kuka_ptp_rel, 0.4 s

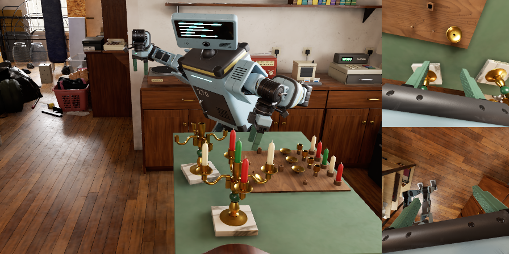R joints 158 83 -91 127 -63 115 -130, 320 -388 234, 0 0 -100, 0 -100 0, 110. L joints -21 96 67 76 99 -98 -45, 451 625 169, 16 -14 -98, 62 79 -1, 66. Torso joints 366. Base. Camera 1362 1376 702, -58 -72 -38, -78 63 1

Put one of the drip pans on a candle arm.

L: PTP_REL {A1 -2.43, A2 -5.26, A3 -3.75, A4 -1.25, A5 1.56, A6 6.91, A7 -9.97}
